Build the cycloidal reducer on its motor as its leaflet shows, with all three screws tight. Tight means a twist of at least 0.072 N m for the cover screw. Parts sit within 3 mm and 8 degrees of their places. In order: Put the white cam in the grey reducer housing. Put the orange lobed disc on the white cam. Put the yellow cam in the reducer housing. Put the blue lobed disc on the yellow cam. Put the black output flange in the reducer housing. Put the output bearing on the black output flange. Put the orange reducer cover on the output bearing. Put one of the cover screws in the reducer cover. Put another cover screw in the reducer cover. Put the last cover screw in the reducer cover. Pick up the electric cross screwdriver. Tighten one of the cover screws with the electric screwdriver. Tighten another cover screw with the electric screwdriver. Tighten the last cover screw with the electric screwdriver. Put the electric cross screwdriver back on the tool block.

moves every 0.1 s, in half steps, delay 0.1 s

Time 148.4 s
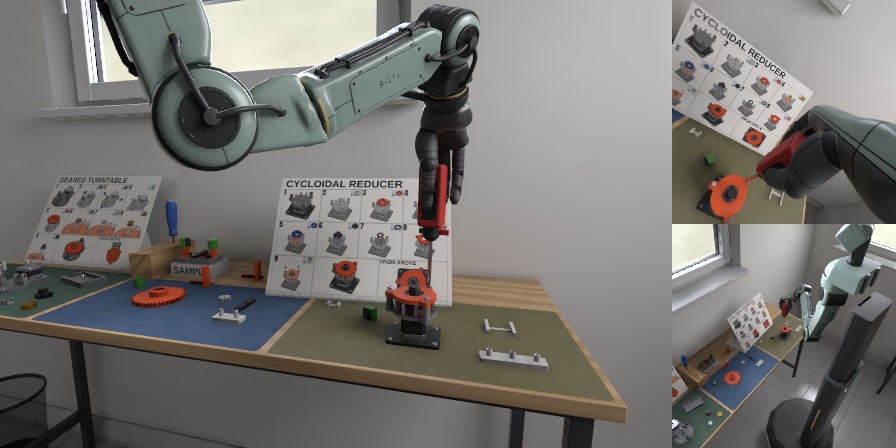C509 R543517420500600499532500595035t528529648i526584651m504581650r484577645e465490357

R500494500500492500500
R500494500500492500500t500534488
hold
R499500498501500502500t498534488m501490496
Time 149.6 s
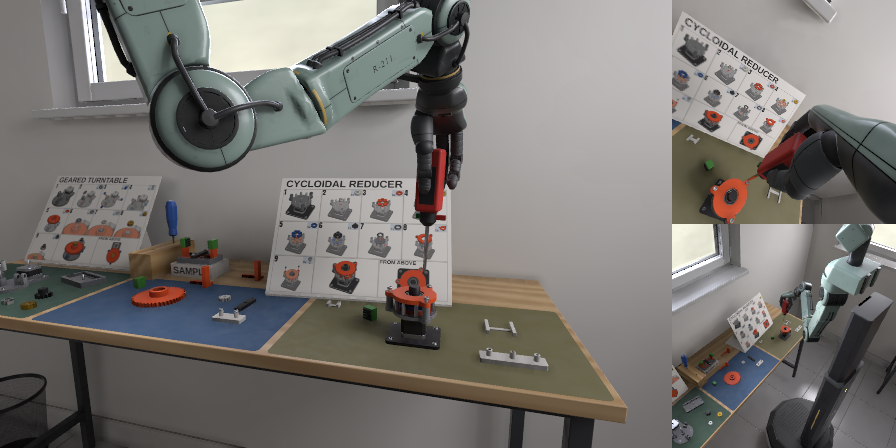C509 R539509419500600500544500590035t524529648i526584651m505583650r484577645e462491356

R447488490498536501500
R447496490500534500500
R450502491499534498500
R453508491499532498500
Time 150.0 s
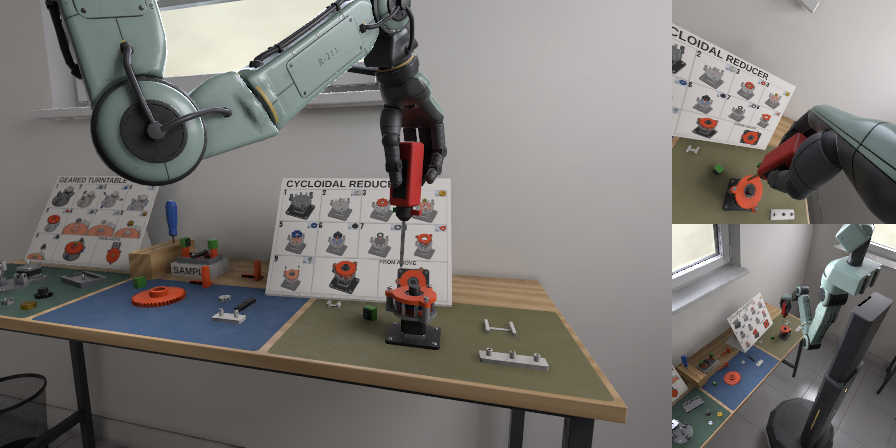C509 R528508417501600499567500574036t522529649i526583651m505583650r484577645e449494352

R471520495500520500500
R490526497t500534488
R500518500498500501500
hold
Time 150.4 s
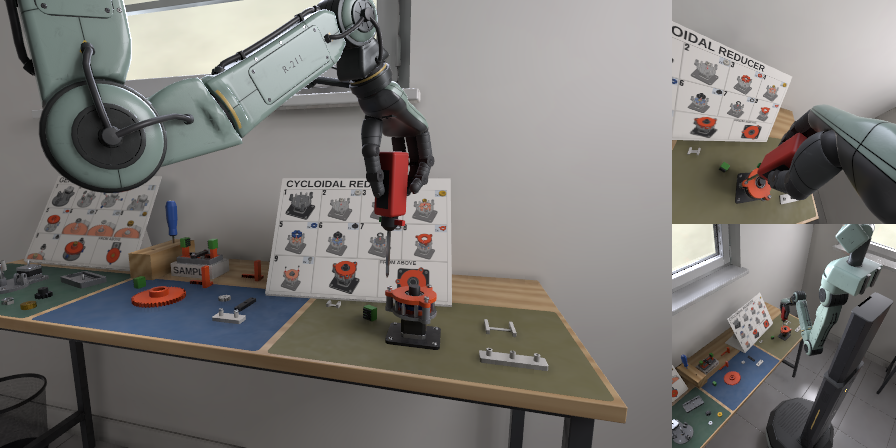C509 R524512416501600499573500568036t521529648i526583651m505583650r484577645e443494348

hold
hold
hold
R499498498
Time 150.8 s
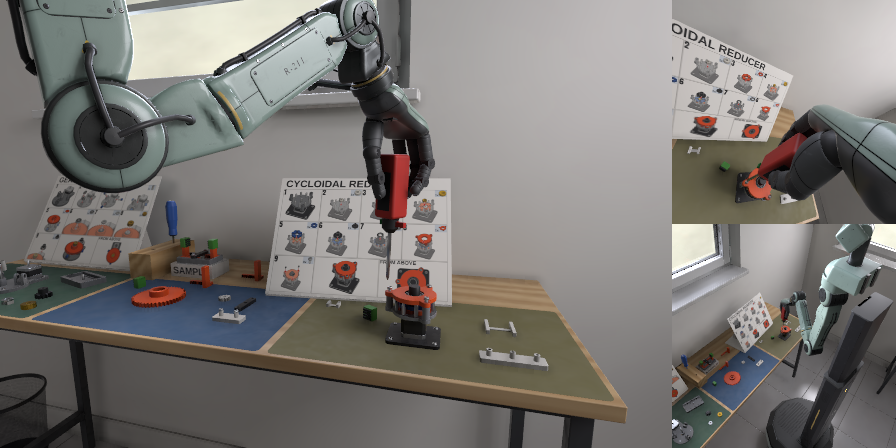C509 R524512417501600498573501568036t520529648i526583651m505584650r484577645e443494349

hold
hold
hold
hold
R502502499
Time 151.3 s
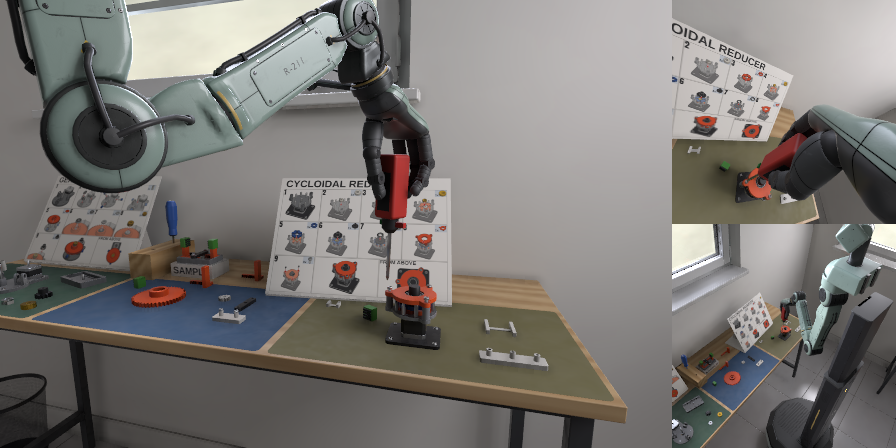C509 R524512416500600498573501568036t520529648i526583651m505584650r484577645e443494348

R503508498
R503510498
R502506499t500534489m501487495
R500504500
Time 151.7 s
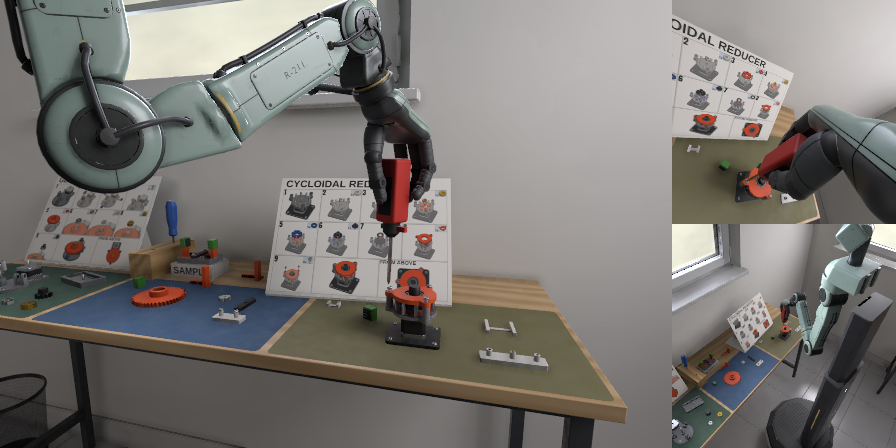C509 R524514416500600498573501568036t520529648i527583651m505584650r484577645e442495348

R497504500
R497504500
R500504500
hold
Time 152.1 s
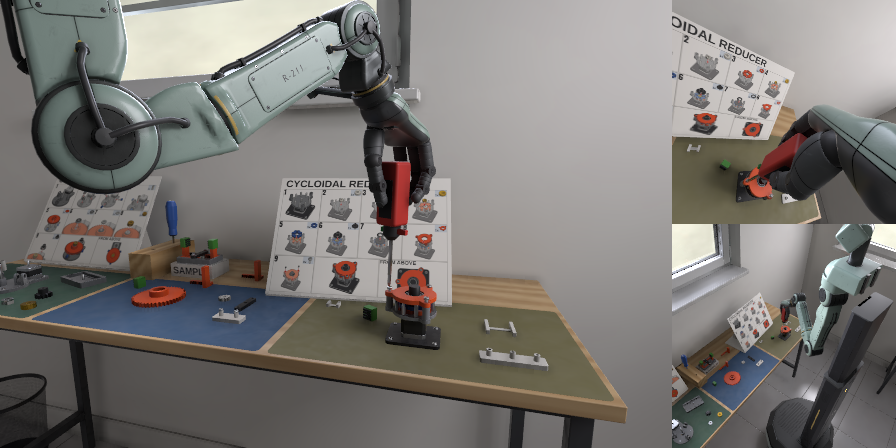C509 R524515416501600499573501568036t518529648i527583650m505584650r484577645e442495348

hold
R500498500
R500494500
R500490500
R500488500
R502492499
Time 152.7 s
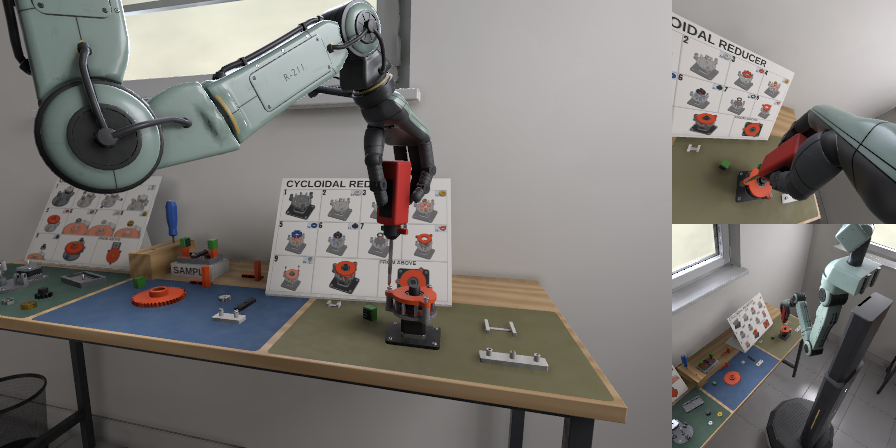C509 R524514416500600498573501568036t518529648i527583650m505584650r484577645e442495348

R503496500t503534489m501486495
R503502500
R501506502
R500508500
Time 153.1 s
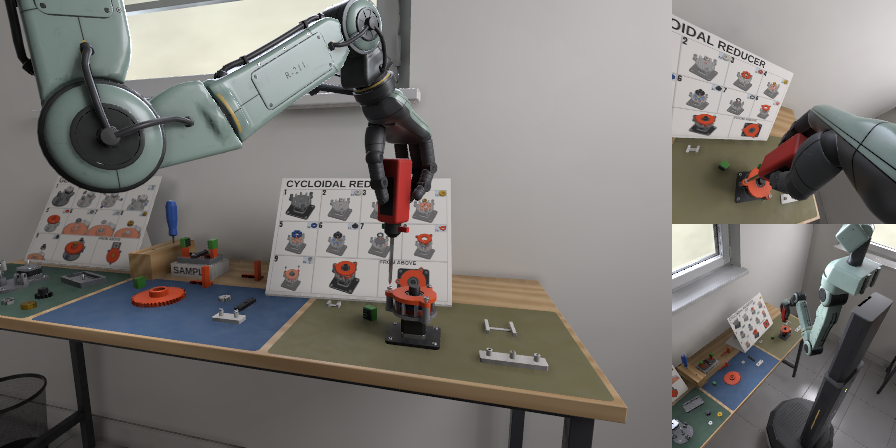C509 R525515416500600498573501568036t519528648i527583650m506584650r484577645e443495348

R499506498
hold
hold
Rt504534489
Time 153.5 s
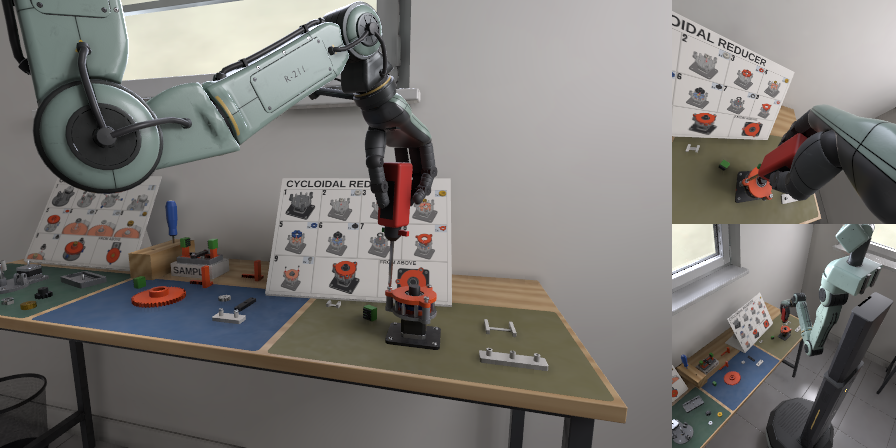C509 R525516416501600499573501568036t519528648i527583650m506584650r484577645e442495348

hold
hold
R500504500
R500506500
R500510500
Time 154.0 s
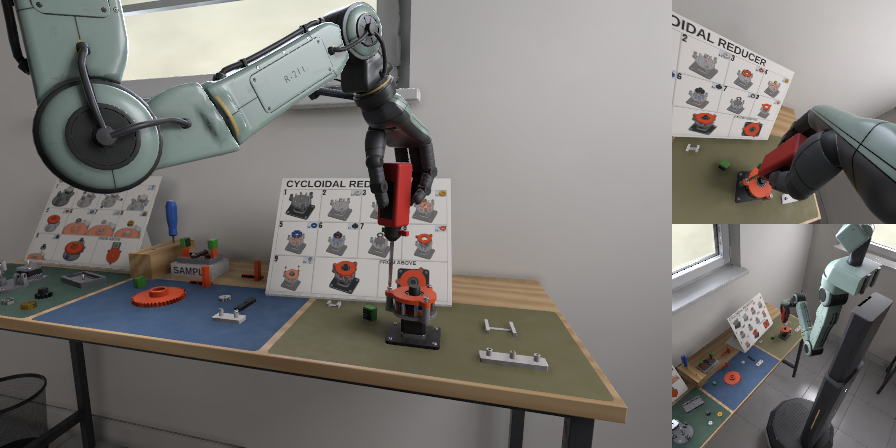C509 R525516416501600499573500568036t519529648i527583650m506584650r484577645e442495348

R500512500
hold
R500512500
hold
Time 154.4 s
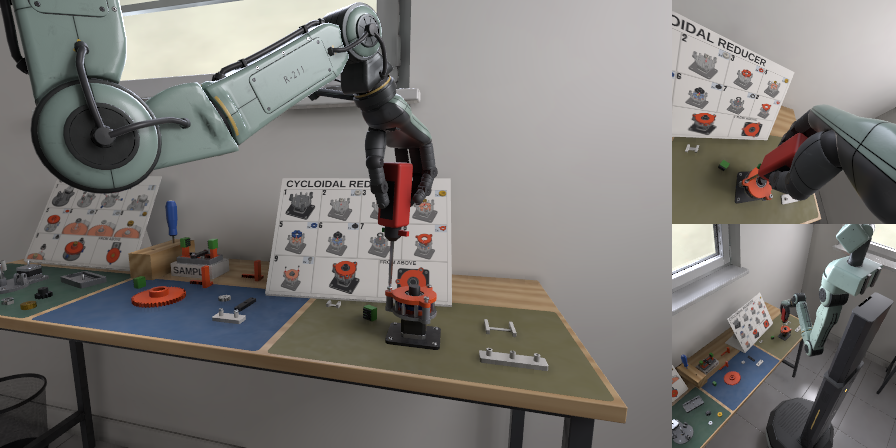C509 R525516416501600499573500568036t519529648i527583650m506584650r484577645e442495348

Rt505534489
R497514500
hold
hold
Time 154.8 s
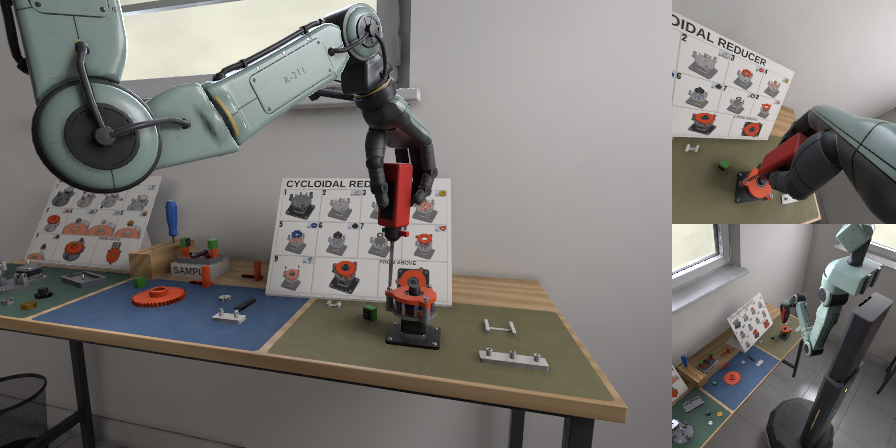C509 R525516416501600499573500568036t520529648i527583650m506584650r484577645e442495348

R500514500
hold
hold
hold
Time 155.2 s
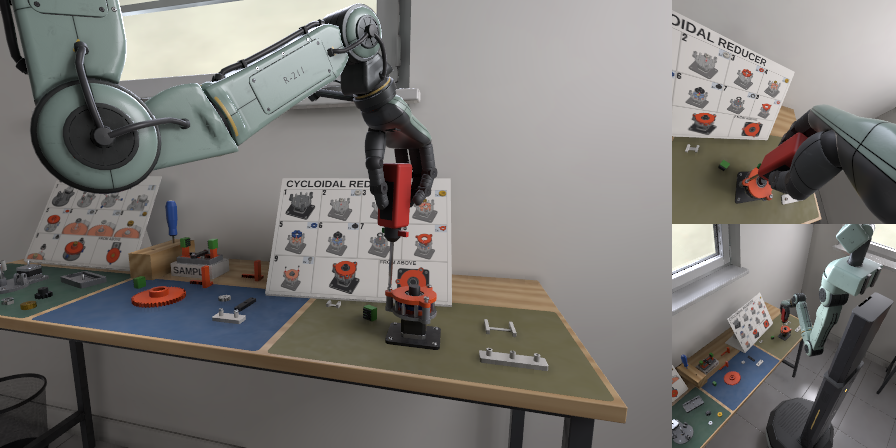C509 R525516416501600499573500568036t520529648i527583650m506584650r484577645e442495348

hold
R500514500
hold
hold
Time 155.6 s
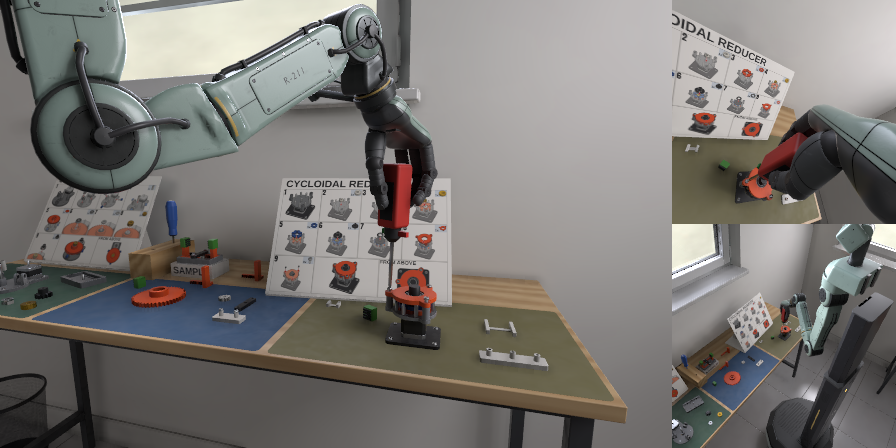C509 R525516416501600499573500568036t520529648i527583650m506584650r484577645e442495348

hold
R499514498
hold
hold
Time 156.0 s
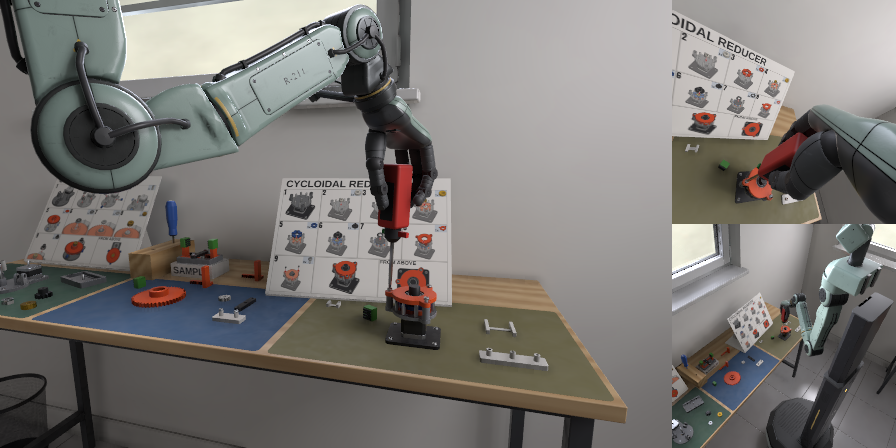C509 R525517416501600499573500568036t520529648i527583650m506584650r484577645e442495348

R498514501
hold
hold
R499514498
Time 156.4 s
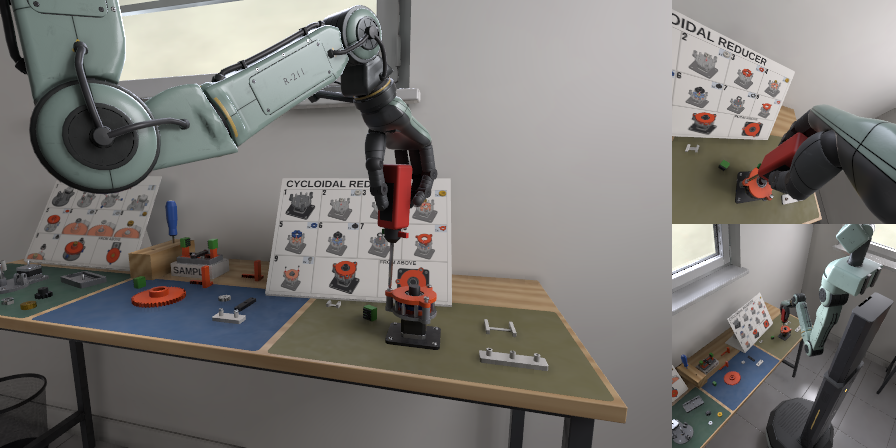C509 R525517416501600499573500568036t520529648i527583650m506584650r484577645e442495348

hold
R499514498
hold
R500514500
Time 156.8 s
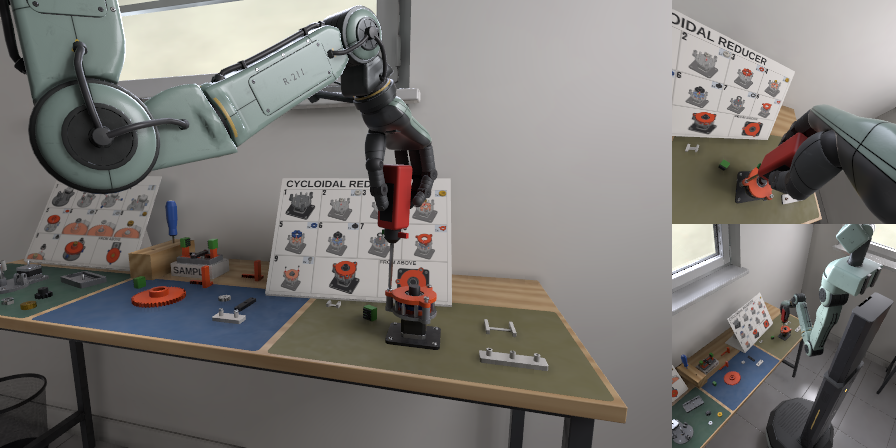C509 R525517416501600499573500568036t520529648i527583650m506584650r484577645e442495347

hold
R499514498
hold
hold
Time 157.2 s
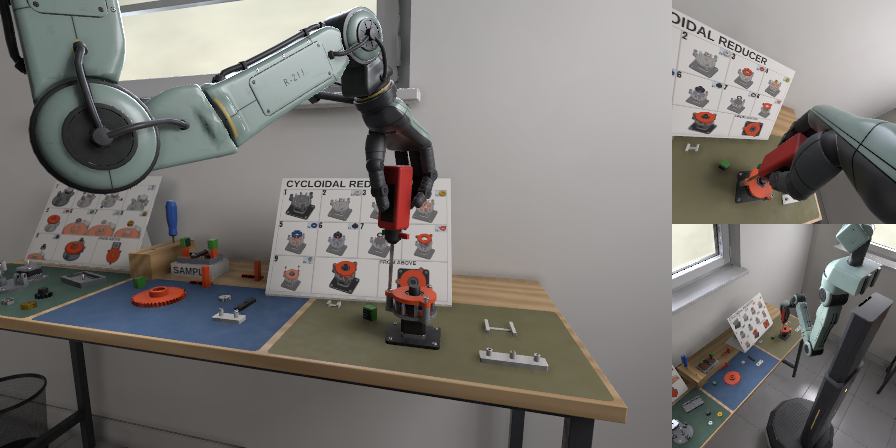C509 R525517416501600499573500569036t517528648i527582650m506584650r484577645e442495347

R500514500t510535489i499479494
hold
Rt517537489i499483495m499485495
Rt520538488i499485495
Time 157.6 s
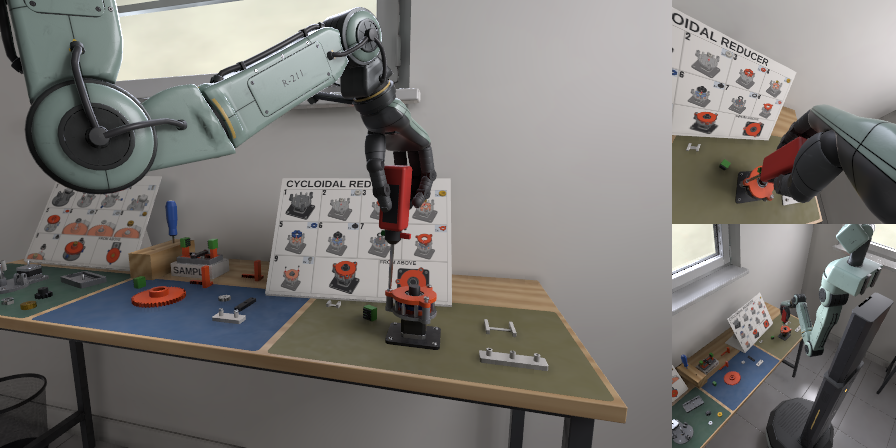C509 R525517416501600499572500570036t509526648i527577649m507584650r484577645e441495347

R502514499498506501500
Rt522539488
Rt523539488
R502512499498502501500
R500506500498490501500t525539487m498485495
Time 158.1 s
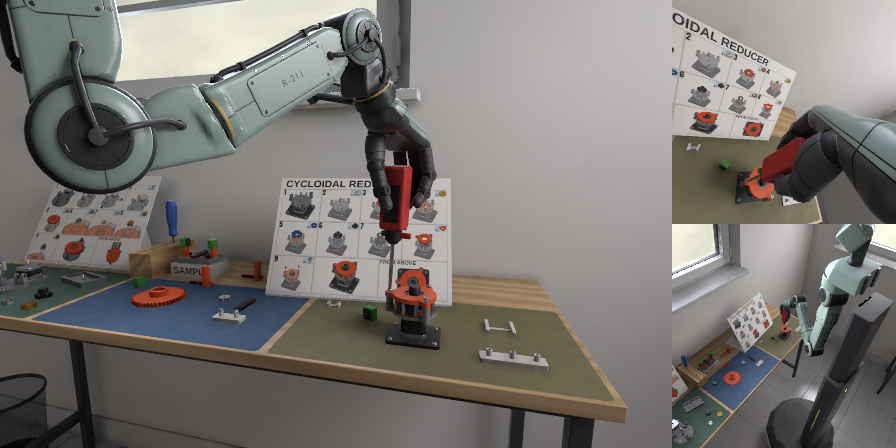C509 R525517416501600499572500570036t510526648i527578649m507585650r484577645e442495347

R500502500498476501500
R501500502498470501500
R501498502500470500500
R498496501500474500500t518538487i498481494
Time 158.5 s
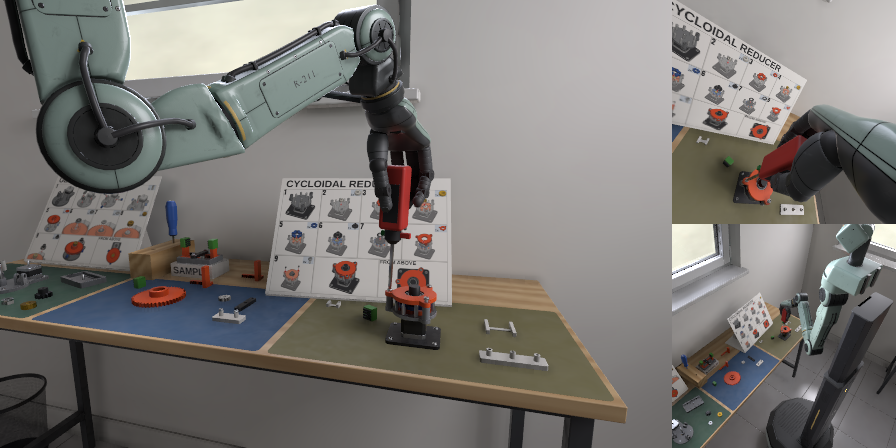C509 R525517416501600498555501584036t519527648i527581650m506583650r484577645e445494349

R498494501500478500500
R498494501501482502500t512537487i499479493m500487495
R500494500501488502500
R500494500500492500500t508536488m501489496
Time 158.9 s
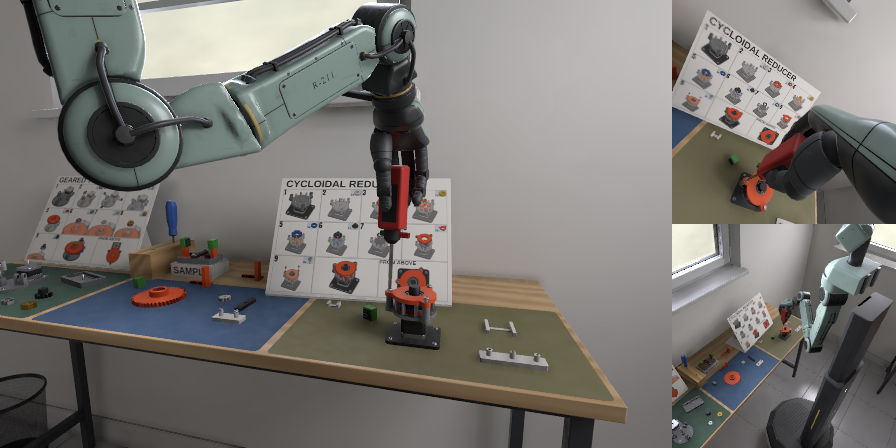C509 R525517416501600499539501592035t525528648i525583650m505582650r484577645e448494350

R498494501500494500500
R498496501500498500500t505535488i501477493
hold
Rt503535488
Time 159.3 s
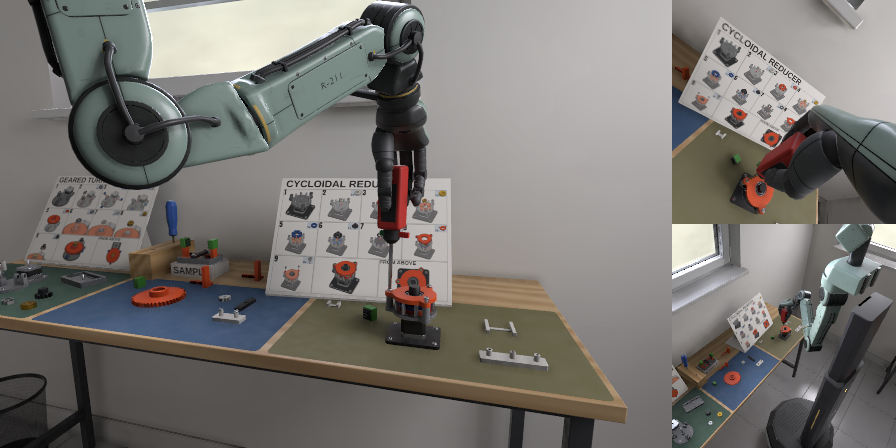C509 R525517416501600499534501594035t527528648i526583650m506581650r484577645e449494350

hold
R499496498500500500500t501535489
R499496498500494500500
R500496500502490499500
R500496500t500535488
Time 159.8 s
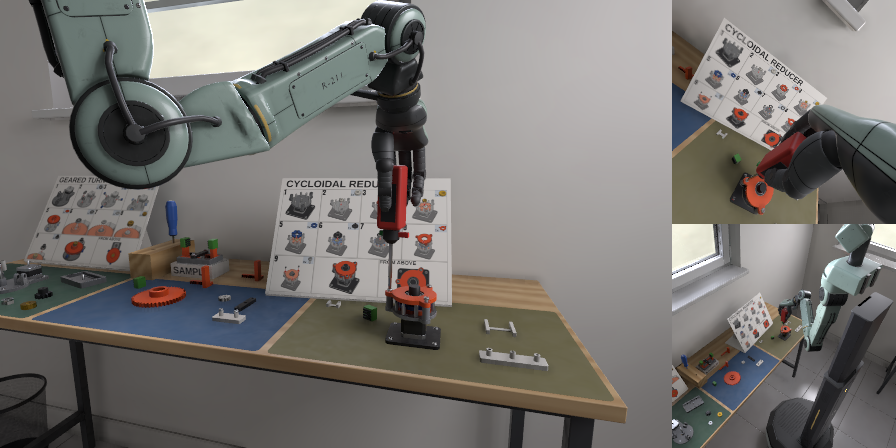C509 R525517416501600499530501595035t527528649i526583650m506581650r484577645e450494350

hold
hold
Rt499534489
hold
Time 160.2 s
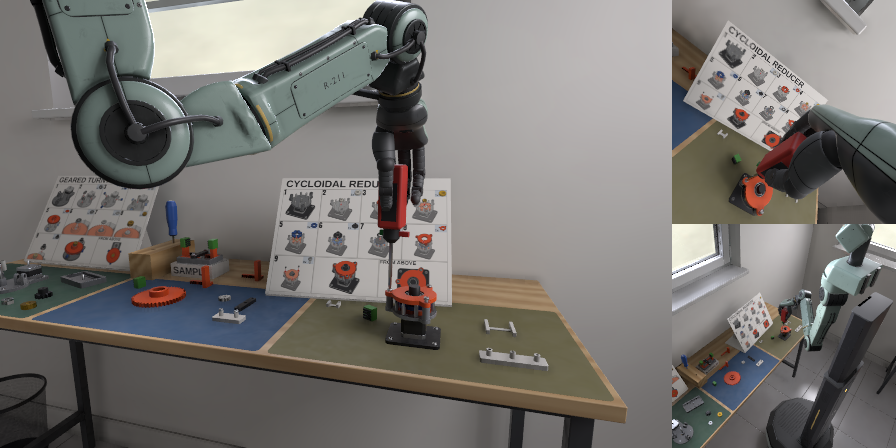C509 R525517416501600499530500595035t526528649i526583650m505582650r484577645e450494350

R500494500t498534489
R500486500
R502474496501506502500
R505460491500520500500
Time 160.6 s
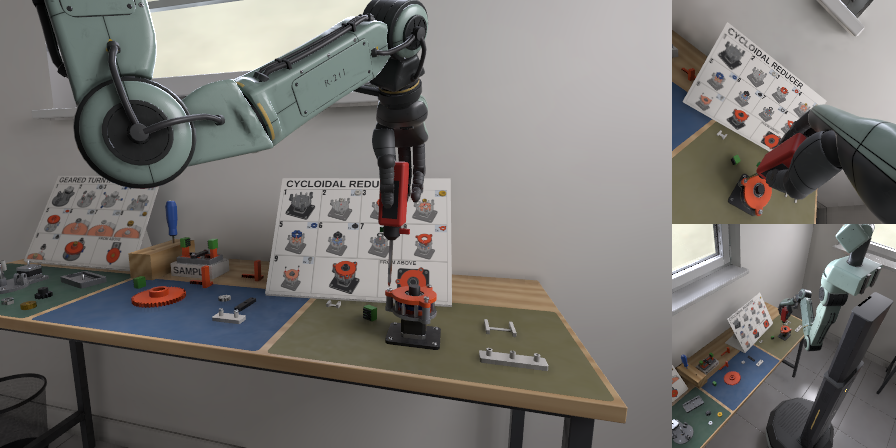C509 R525514416501600499532500595035t524528649i526583650m505582650r484577645e451494351

R515458481500530500500t499535488
R524470469502532499500
R531484461500534497500
R532492460500534497500
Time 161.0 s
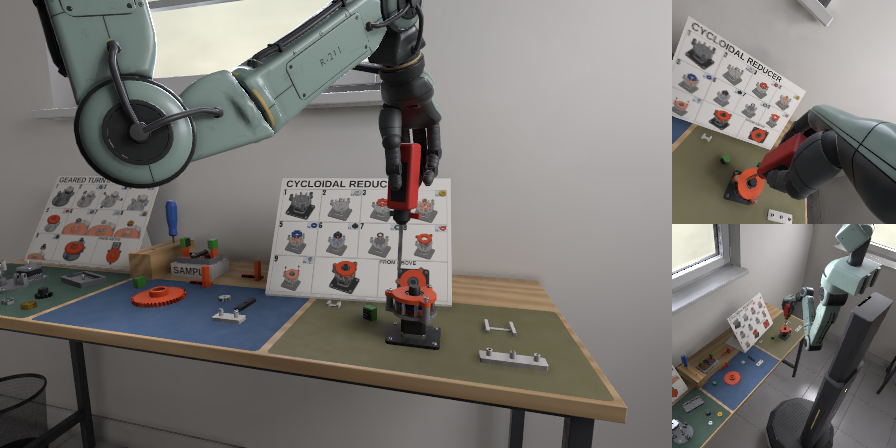C509 R530507410502600500554499584035t523528649i526583650m505583650r484577645e450494350

R534500462499534498500
R532506463499532498500t499534488m501487495
R523514475500524497500
R510524487499512498500
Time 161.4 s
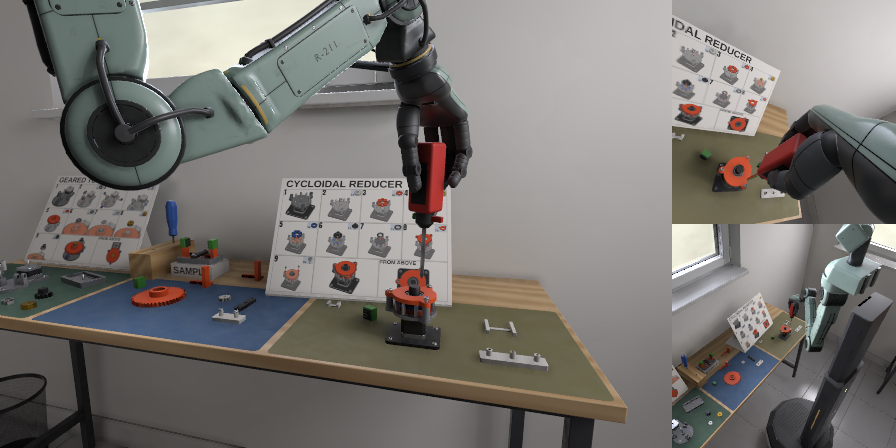C509 R537509403503600500571498570036t521528648i527583650m506583650r484577645e448494349

R500522497
hold
hold
R500498500
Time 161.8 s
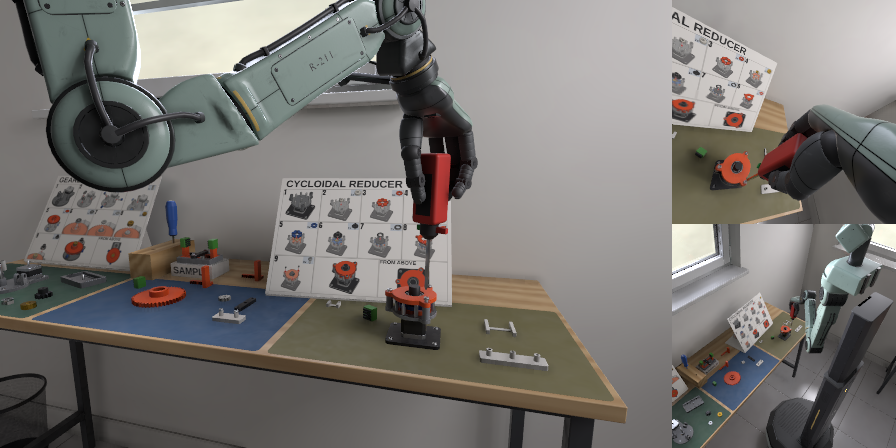C509 R537512402503600499572499569036t520528648i527583650m506584650r484577645e447494348

hold
R502500499
R506506498
R508510497
R503508498
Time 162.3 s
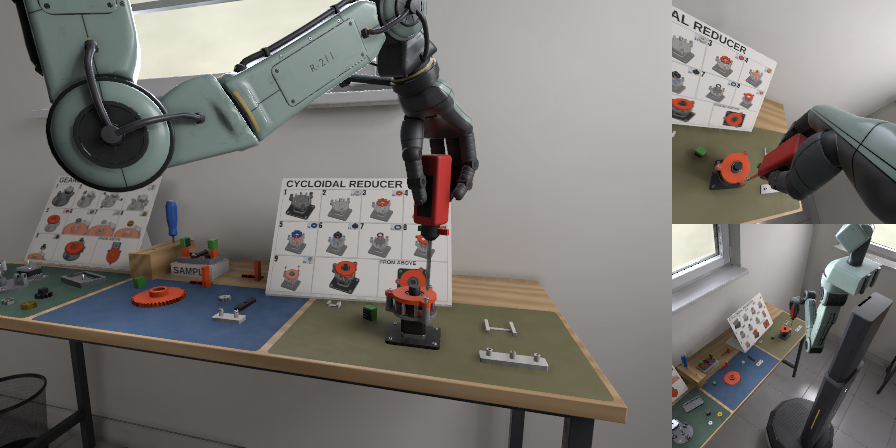C509 R538514402503600499572499569036t520528648i527583650m506584650r484577645e447494348

R500506500
R498504501
R498504501
R500504500
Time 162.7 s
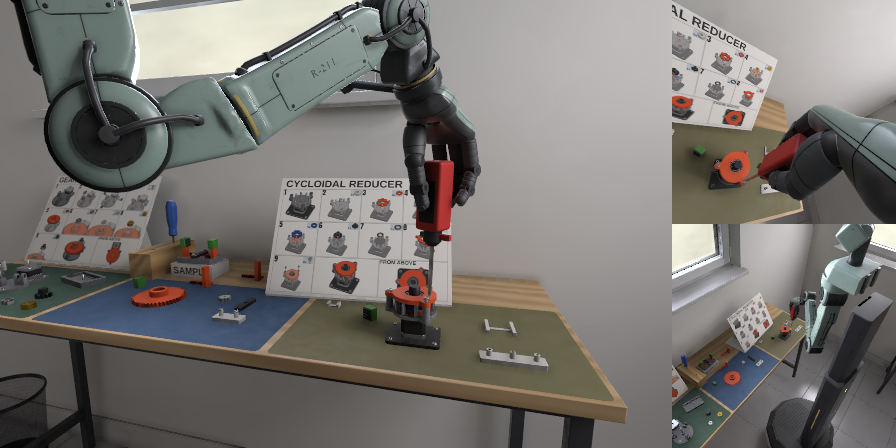C509 R538515402503600499572499569036t520528648i527583650m506584650r484577645e446494348

R499504498
hold
R500504500
hold
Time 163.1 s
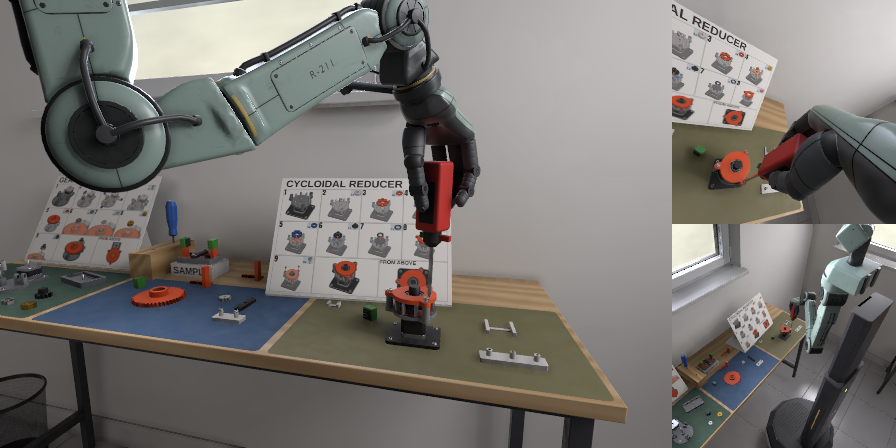C509 R538515402503600499572498569036t520528648i527582650m506584650r484577645e446494348

hold
hold
hold
hold
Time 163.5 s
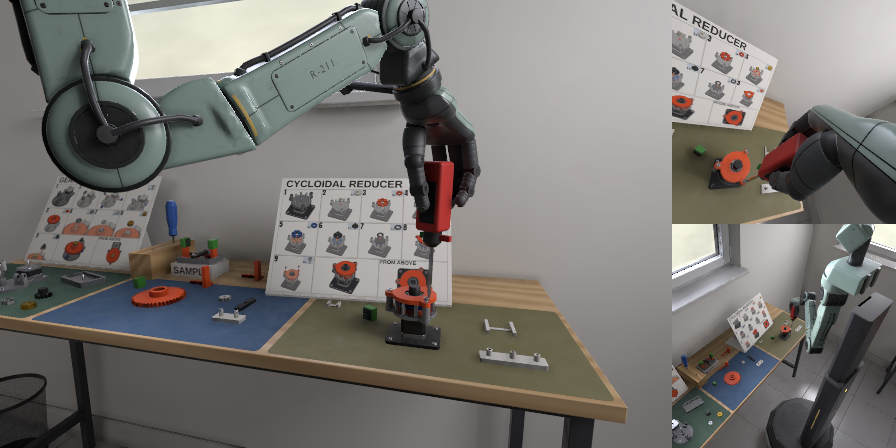C509 R538515402503600499572499569036t519528648i527582650m506584650r484577645e446494348

R500500500
R500494500t504534489
R500490500
R500488500
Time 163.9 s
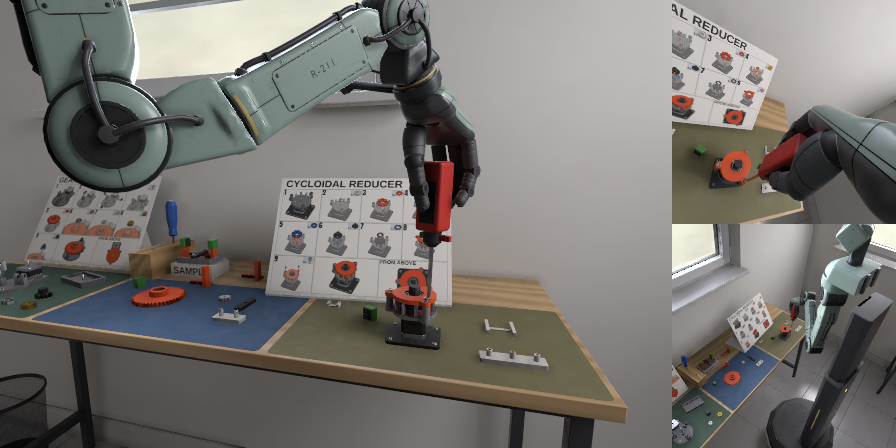C509 R538515402503600499572499569036t519528648i527582650m506584650r484577645e446494348

R497492500
R496498501
R496504501
R498508501
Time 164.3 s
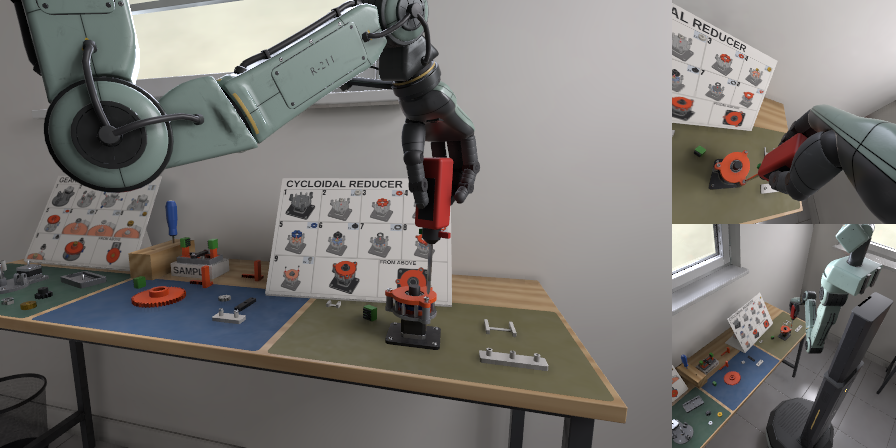C509 R538514402503600499572499569036t520528648i527582650m506584650r484577645e446494348

R500508500
R499504498
R499500498
hold
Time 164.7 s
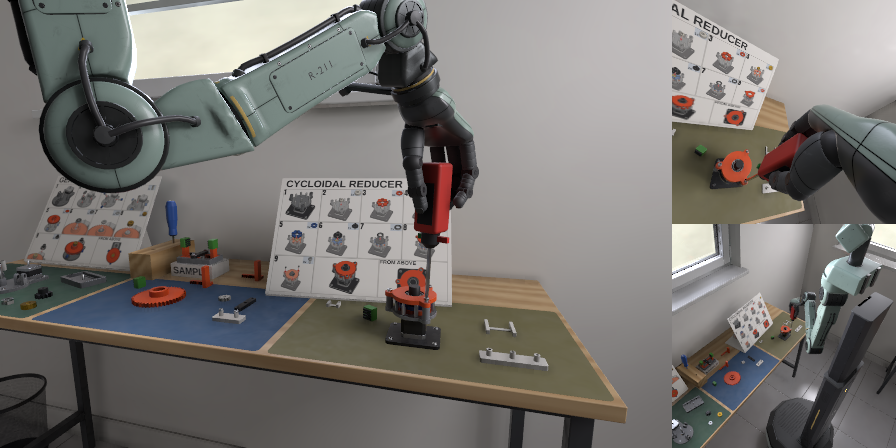C509 R538516402503600499572499569036t520528648i527582650m506584650r484577645e445494347

R500500500
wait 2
R500504500
R500506500
R500510500
R500512500t504535489i500478494
hold
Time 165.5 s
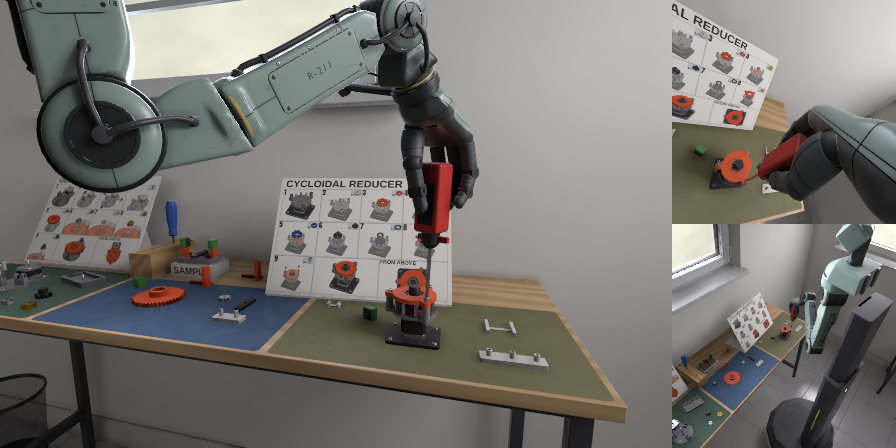C509 R538516402503600499572498569036t520528648i527582650m506584650r484577645e445494347

R500514500
hold
hold
hold
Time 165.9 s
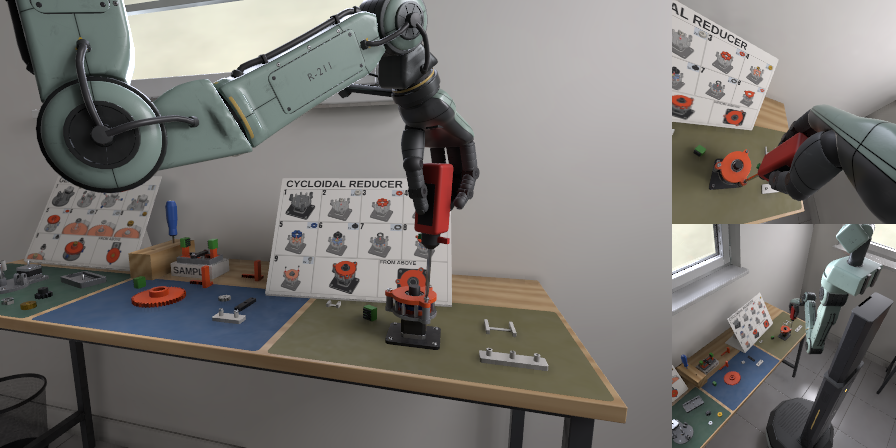C509 R538516402503600499572498569036t520528648i527582650m506584650r484577645e445494347

hold
hold
R497514500
hold
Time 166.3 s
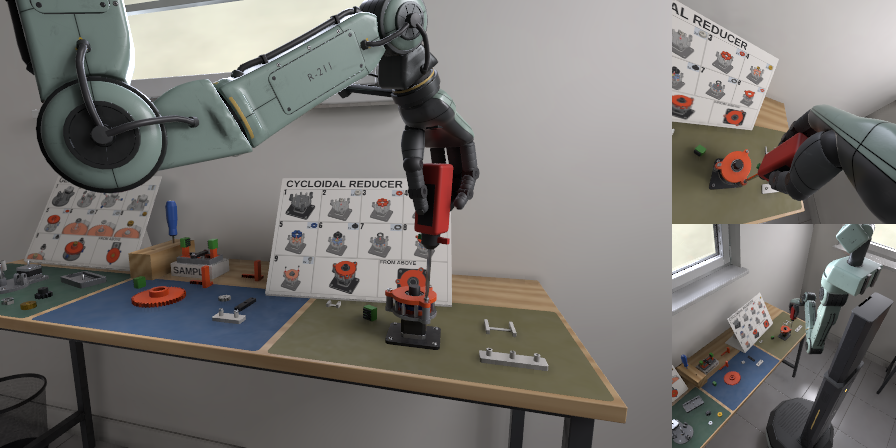C509 R538516402503600499572498569036t520528648i527582650m506584650r484577645e445494347

hold
Rt505534489
hold
R500514500
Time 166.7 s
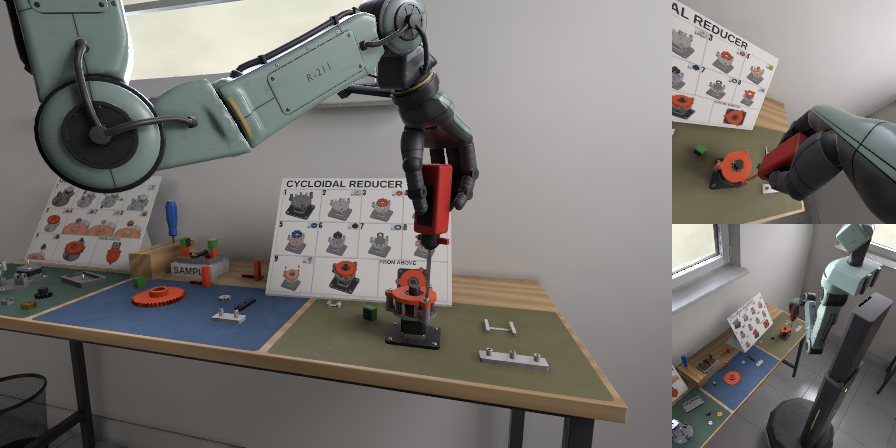C509 R538517402503600499572498569036t520528648i527583650m506584650r484577645e445494347

hold
hold
R499514498
hold
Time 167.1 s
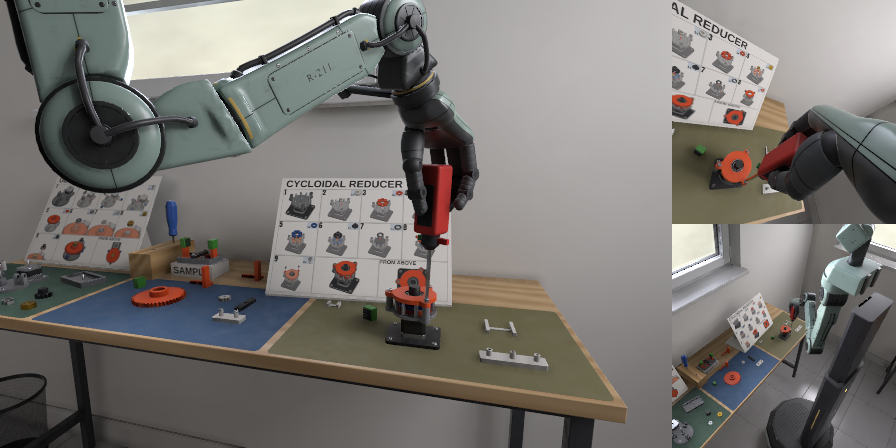C509 R538517402503600499572498569036t521528648i527583650m506584650r484577645e445494347

hold
hold
hold
R498514501
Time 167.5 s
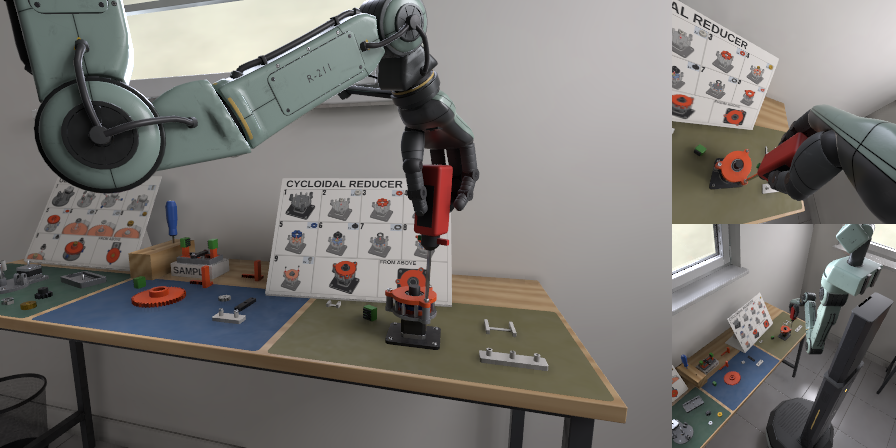C509 R538517402503600499572498569036t521528648i527583650m506584650r484577645e445494347

hold
R499514498
hold
hold
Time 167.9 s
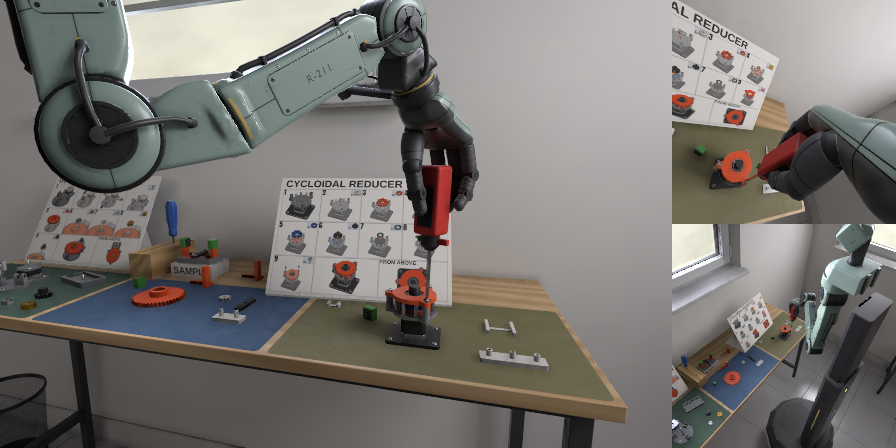C509 R538517402503600499572498569036t521528648i527583650m506584650r484577645e445494347

hold
R498514501
hold
R499514498
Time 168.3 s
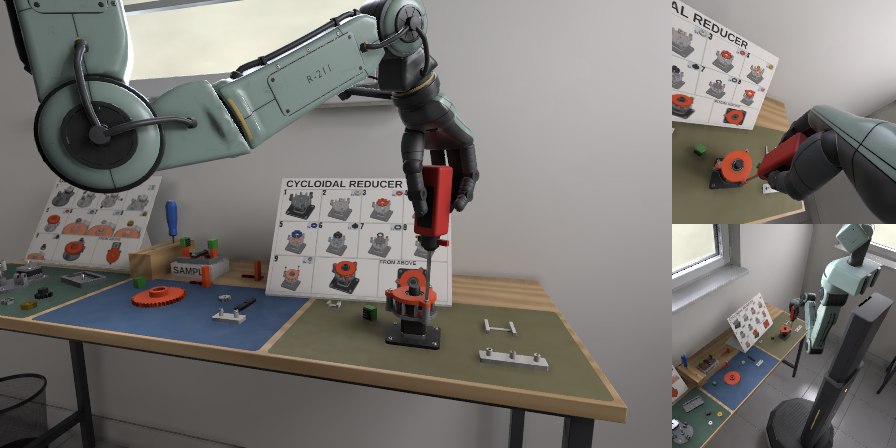C509 R538517402503600499572498569036t521528648i527583650m506584650r484577645e445494347

hold
R502514499t513537489i498483495m499485495
Rt519538488
hold
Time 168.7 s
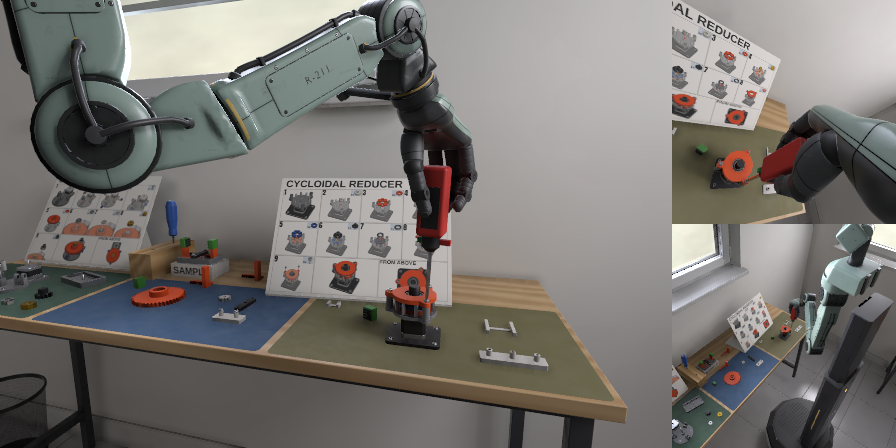C509 R537517402504600500571498570036t510526648i527578649m508585650r484577645e445494347

R502514499t521538488i499485495
hold
Rt522539488
R502514499498504501500
R502508499498490501500t523539487
